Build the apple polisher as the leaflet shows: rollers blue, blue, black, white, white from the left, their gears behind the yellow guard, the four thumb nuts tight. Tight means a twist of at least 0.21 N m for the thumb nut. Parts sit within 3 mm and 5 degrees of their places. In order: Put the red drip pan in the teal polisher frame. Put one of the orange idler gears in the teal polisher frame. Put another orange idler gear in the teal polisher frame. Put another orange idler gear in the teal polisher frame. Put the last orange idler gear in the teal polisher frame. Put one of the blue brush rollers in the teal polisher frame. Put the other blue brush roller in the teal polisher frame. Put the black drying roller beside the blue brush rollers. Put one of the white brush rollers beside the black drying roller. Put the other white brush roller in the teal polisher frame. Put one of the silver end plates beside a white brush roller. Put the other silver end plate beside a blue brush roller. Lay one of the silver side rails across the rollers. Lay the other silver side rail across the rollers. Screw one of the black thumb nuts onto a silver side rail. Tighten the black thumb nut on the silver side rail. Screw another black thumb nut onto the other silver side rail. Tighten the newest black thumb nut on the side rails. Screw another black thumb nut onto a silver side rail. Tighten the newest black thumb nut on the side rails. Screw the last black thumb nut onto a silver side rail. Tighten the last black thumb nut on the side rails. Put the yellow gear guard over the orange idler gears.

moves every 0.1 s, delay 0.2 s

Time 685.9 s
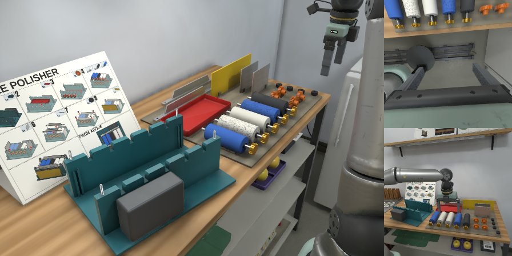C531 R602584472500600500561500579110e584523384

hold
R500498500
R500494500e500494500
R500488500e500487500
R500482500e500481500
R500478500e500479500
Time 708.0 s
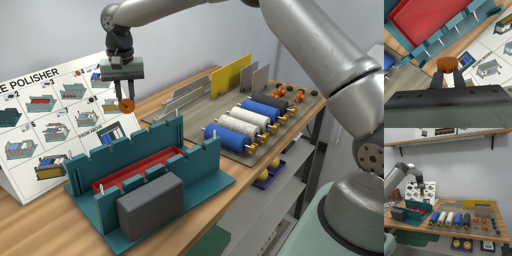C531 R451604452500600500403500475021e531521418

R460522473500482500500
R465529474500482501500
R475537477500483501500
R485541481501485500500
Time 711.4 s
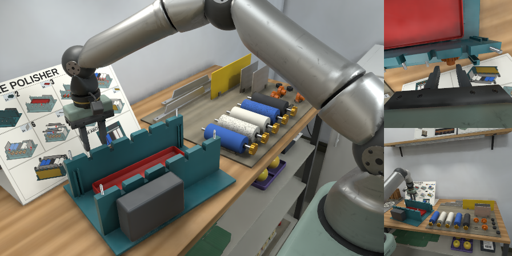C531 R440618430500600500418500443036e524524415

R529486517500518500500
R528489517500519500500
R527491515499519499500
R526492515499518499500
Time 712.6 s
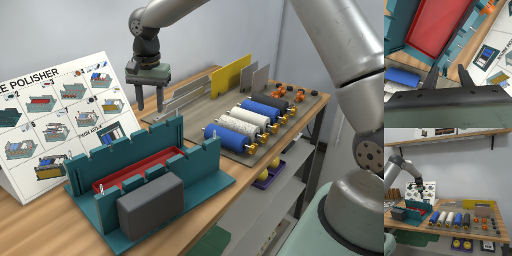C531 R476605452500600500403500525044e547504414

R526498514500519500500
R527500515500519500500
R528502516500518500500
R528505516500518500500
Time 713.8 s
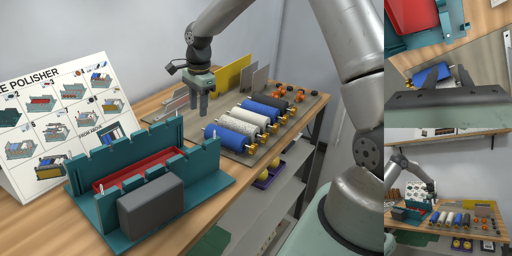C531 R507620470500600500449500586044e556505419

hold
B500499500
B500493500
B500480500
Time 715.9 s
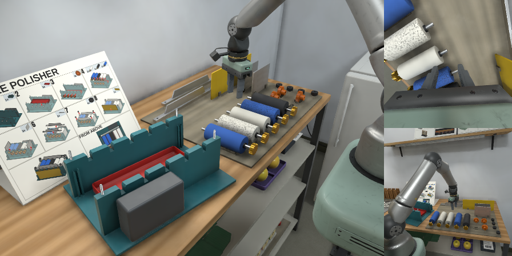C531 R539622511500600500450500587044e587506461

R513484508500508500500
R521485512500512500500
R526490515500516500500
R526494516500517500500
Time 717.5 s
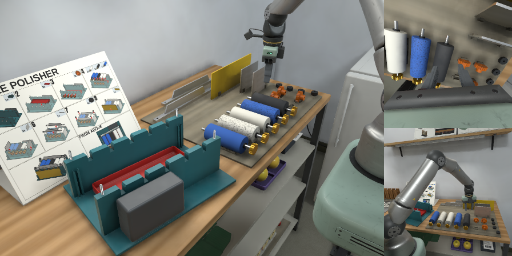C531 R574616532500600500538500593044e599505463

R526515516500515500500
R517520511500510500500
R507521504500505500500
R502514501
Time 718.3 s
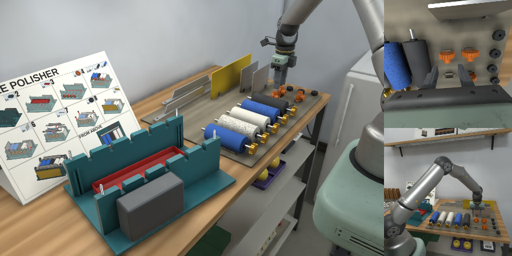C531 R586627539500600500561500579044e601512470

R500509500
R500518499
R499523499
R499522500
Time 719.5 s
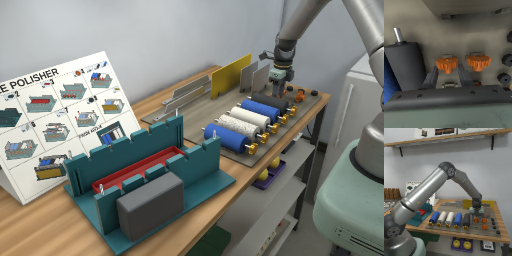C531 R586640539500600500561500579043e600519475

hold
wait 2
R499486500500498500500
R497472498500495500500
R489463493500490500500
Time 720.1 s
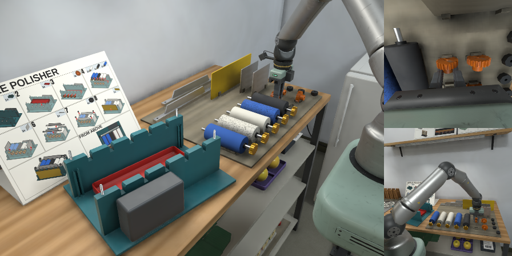C531 R586640539500600500561500580021e600518474

R480462487500485500500
R471467482500482500500
R466475479499481500500
R464483478499481500500
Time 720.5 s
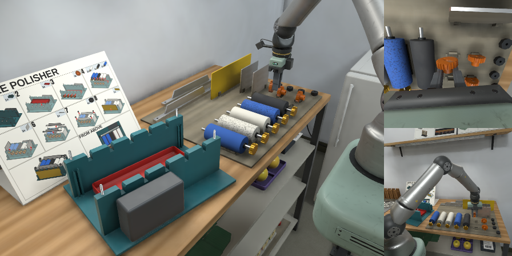C531 R579624535500600501545499589021e599507466

R465487477500481500500
R465490478500481500500
R465492478500481500500
R466494479500481500500
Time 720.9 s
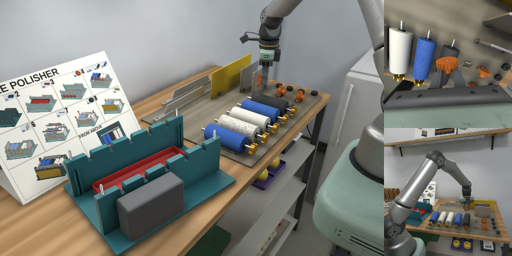C531 R564616525500600500518500598021e595502460

R467495479500481500500
R467497479499482500500
R467498479499482500500
R468498480500481500500
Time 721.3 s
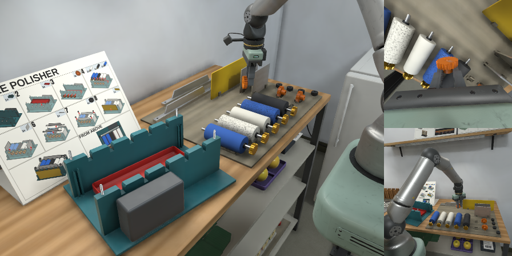C531 R549614516500600500489500599021e590501456

R468498481500481500500
R468499480500481500500
R469500480500482501500
R469500481500482501500
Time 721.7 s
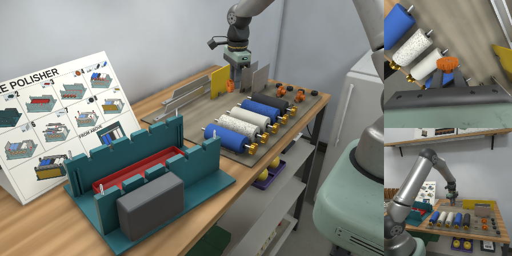C531 R535613507500600500461500592021e585501455

R469500481500481500500
R469501481500481500500
R470501481500482500500
R470501481500482500500
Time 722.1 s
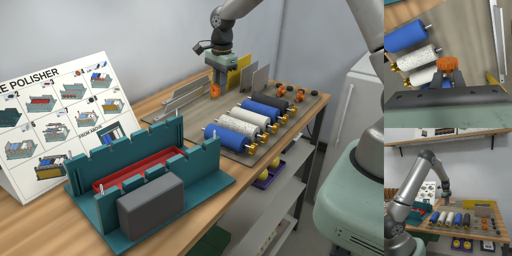C531 R521613498500600500436500577021e580503454

R469501480500481500500
R469501480500481500500
R469500481500481501500
R469501481500481501500
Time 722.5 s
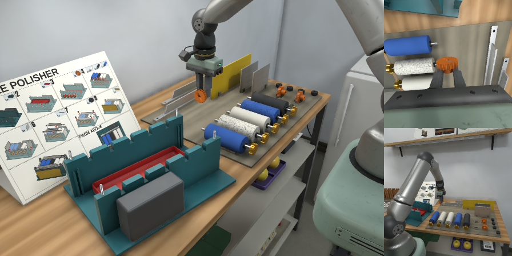C531 R508614489500600500417500556021e573506453

R469501481500482500500
R469502480500482500500
R469502480500481500500
R468502480500481500500
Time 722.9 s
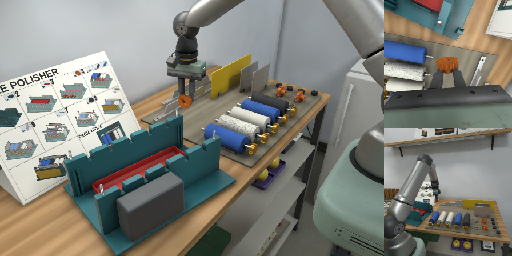C531 R494614481500600500405500530021e566510453

R467502479500481501500
R467502479500481501500
R468502479500482500500
R466504478501482500500
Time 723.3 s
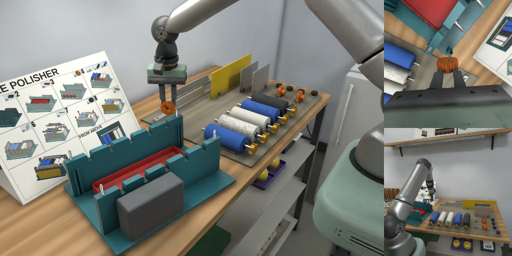C531 R480615472500600500400500501021e557517452

R465505477501481500500
R464505476500481500500
R464506476500482501500
R463508475500482501500
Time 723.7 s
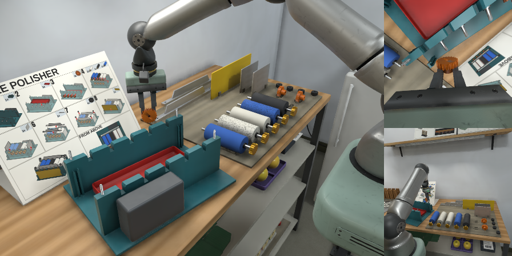C531 R465617462500600500404500473021e546526448

R462510473500481500500
R463515473500482500500
R469519474500484501500
R484518479500488501500
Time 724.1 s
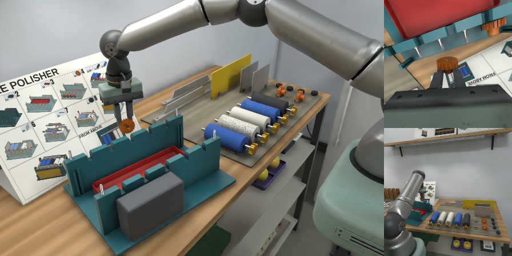C531 R449621450500600500415500447021e534540440

R497514485500493500500
R502507492500497500500
hold
hold
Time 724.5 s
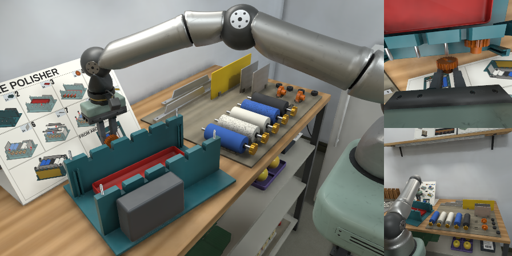C531 R443628442500600500425500434021e530545436

hold
R502500499
R504500497500501500500
R505500495
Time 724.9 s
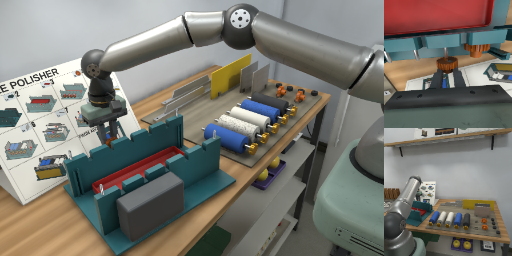C531 R443628441500600500425500434021e530544436

R505500494
R507500492
R508499490
R508500491e505492504
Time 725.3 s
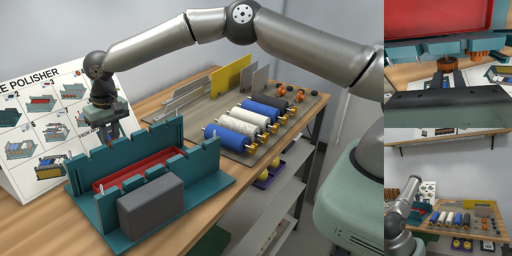C531 R445628439500600500424500435021e532541437

R506500494
R503500497
hold
hold
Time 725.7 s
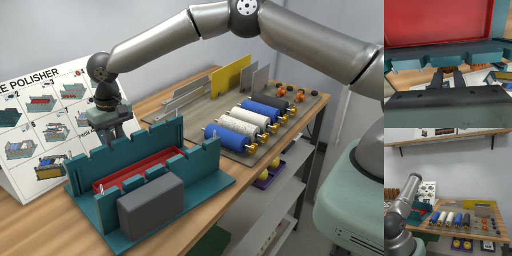C531 R448628436500600500424500435021e534538438

R500500499500500500515
hold
hold
hold
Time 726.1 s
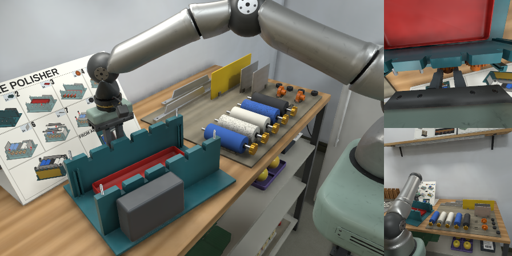C531 R448628436500600500424500435036e533538438

hold
hold
R499488504500503500500
R499474508500506500500
R509465514500510500500
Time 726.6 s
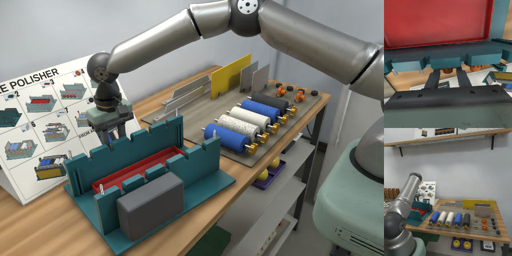C531 R448627436500600500424500435036e534537438

R521464520500515500500
R532469525500518500500
R538478526500518500500
R540485526500518499500
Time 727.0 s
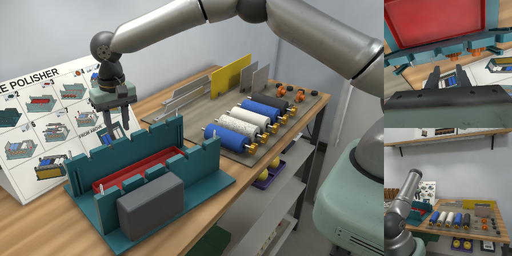C531 R454613443499600500413500450036e543524441

R540490526499519499500
R540494525499519500500
R540495525500519500508
R538497523500519499500
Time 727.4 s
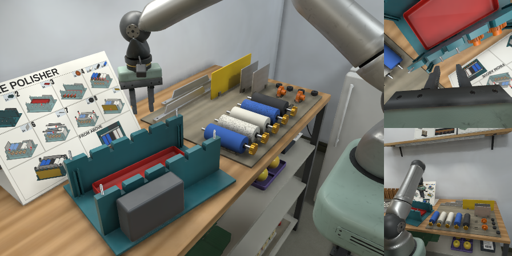C531 R472607455500600500403500477036e557512446

R537499523500519499500
R537500523500518500500
R537500522500518500500
R536501522500519500500
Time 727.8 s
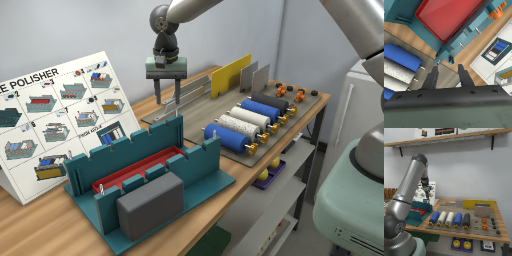C531 R488606465500600500400500506044e568504447

R535502521500519500500
R535502521500519499500
R535502521500519499500
R535503521500518500500
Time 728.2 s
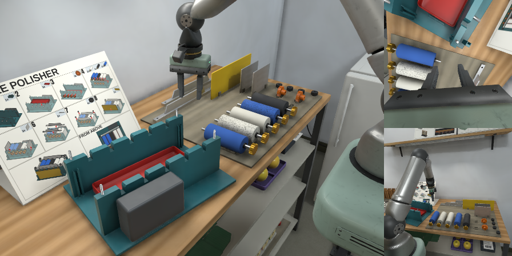C531 R504606475499600500406499534044e576498447

R534503520500518500500
R534503521500519500500
R534503520500519500500
R535503520500519500500
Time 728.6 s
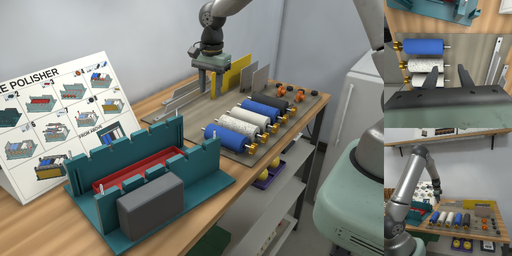C531 R519608484500600500420500559044e583495447

R534503521500519500500
R534503521500518500500
R534503521500518500500
R535503520499519499500
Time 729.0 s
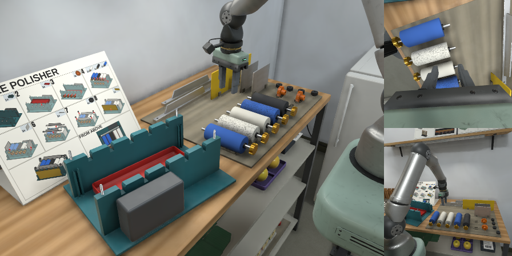C531 R535609493500600500440499580044e589494447

R535503520499519499500
R535503521500519500500
R536503521501518500500
R536504521500518500500
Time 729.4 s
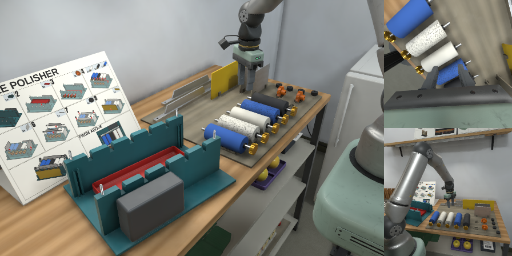C531 R550610502500600500465500594044e594493449

R536504522500519500500
R537504522500519500500
R538504522500519500500e514505510
R539505523500519500500e515507511
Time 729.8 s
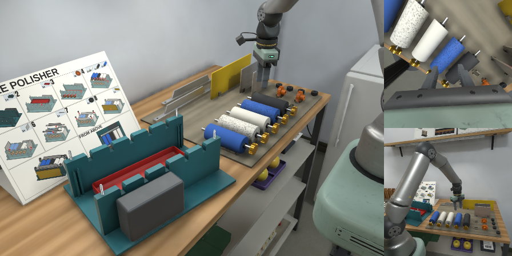C531 R566612512500600500494500600044e599495452

R539505524500518500500
R540506524500518499500
R542507525500519499500
R543508526500519500500
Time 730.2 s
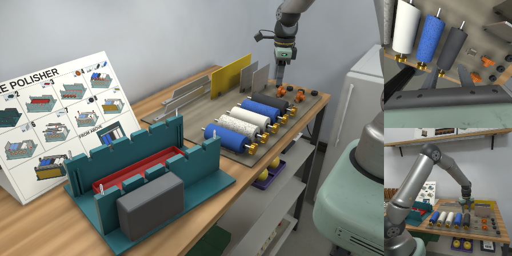C531 R583614522500600500522500598044e605498457

R544509527501518500500
R543513525501517500500
R539516523500516500500
R526519515500511500500
